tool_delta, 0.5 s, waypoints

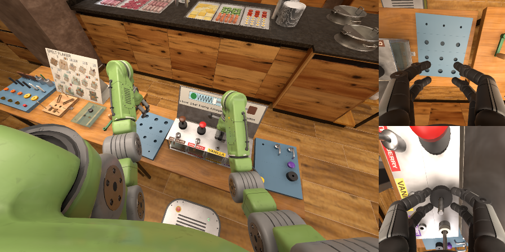R 171 666 381, 0 100 0, 38 0 92, 37, tips 18 -27 146, 18 25 146, -18 26 146, -18 -27 147. L -268 603 481, 0 100 0, -95 0 32, 44, tips 18 30 146, 18 -30 147, -18 -30 147, -18 30 147. Base. Camera 833, 0 84 55, 100 0 0

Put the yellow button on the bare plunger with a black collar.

R466501448500500440509t500497501i500506500m500505500r500496500 L499500500502500500500t500500500i500500500m500500500r500500500 B499500500
